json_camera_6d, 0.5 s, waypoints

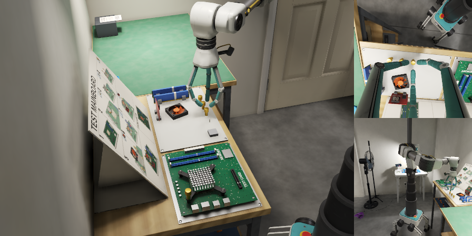R 99 -54 1109, 6 80 60, -21 60 -77, 26, tips 0 -19 200, 17 9 200, -17 10 200. Camera 681, -6 -80 -60
{"arm": {"position": [0.099, -0.054, 1.109], "rotation": [0.976, 0.082, -0.203, -0.211, 0.596, -0.775], "gripper": 0.026, "thumb": [0.000, -0.019, 0.200], "index": [0.017, 0.009, 0.200], "middle": [-0.017, 0.010, 0.200]}}

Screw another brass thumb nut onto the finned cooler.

{"arm": {"position": [0.099, -0.031, 1.124], "rotation": [0.976, 0.082, -0.203, -0.211, 0.596, -0.775], "gripper": 0.026, "thumb": [0.000, -0.019, 0.200], "index": [0.016, 0.009, 0.200], "middle": [-0.017, 0.010, 0.200]}}
